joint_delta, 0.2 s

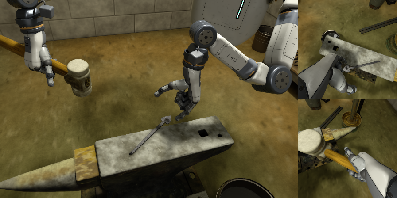R joints 76 51 -66 46 89 -85 2, 501 -365 109, -46 30 -84, 87 -1 -48, 0, tips 63 97 78, 21 32 76, 5 30 63, -11 29 57, -27 33 62. L joints 41 8 -53 107 26 -115 161, 425 -32 75, 33 -59 -74, -3 -79 61, 54, tips 15 -1 124, 15 -97 126, 6 -43 75, -10 -40 66, -21 -39 60. Torso joints 457. Camera 850 93 539, -64 -29 -71, -47 88 6

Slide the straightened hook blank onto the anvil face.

R498505511495519498489500t501499501i500498490m500503494r499503493l500501496 L587483438408562494483488t500492492i500512492m500500500r500500500l500500500
